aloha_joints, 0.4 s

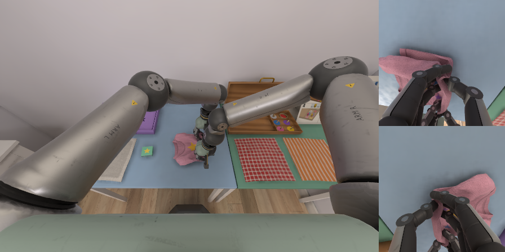R joints 99 22 -123 121 -54 -14 93, 421 -65 825, 12 12 -99, 0 99 12, 4, tips 0 -15 142, 23 -13 140, 0 6 148, -23 -4 145. L joints 95 -19 -128 53 -68 31 -106, 541 -67 828, -12 12 -99, 0 -99 -12, 4, tips 0 10 144, 23 10 140, 0 -11 148, -23 -1 145. Torso joints 723. Base. Head 0 52. Camera 132 -2 1443, 62 0 -79, 0 -100 0
[1.653, -0.324, -2.238, 0.926, -1.191, 0.546, -1.858, 0.03, 0.000, 0.010, 0.144, 0.023, 0.010, 0.140, 0.000, -0.011, 0.148, -0.023, -0.001, 0.145, 1.730, 0.392, -2.140, 2.105, -0.944, -0.252, 1.626, 0.03, 0.000, -0.015, 0.142, 0.023, -0.013, 0.140, 0.000, 0.006, 0.148, -0.023, -0.004, 0.145, 0.723, 0.000, 0.000, 0.000, -0.002, 0.901]

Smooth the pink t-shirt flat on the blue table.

[1.623, -0.353, -2.257, 0.875, -1.174, 0.559, -1.866, 0.00, 0.000, -0.012, 0.131, 0.023, 0.010, 0.141, 0.000, 0.008, 0.140, -0.023, 0.008, 0.140, 1.712, 0.409, -2.160, 2.104, -0.935, -0.276, 1.610, 0.00, 0.000, 0.002, 0.133, 0.023, -0.013, 0.140, 0.000, -0.011, 0.140, -0.023, -0.014, 0.140, 0.724, 0.000, 0.000, 0.000, -0.002, 0.901]
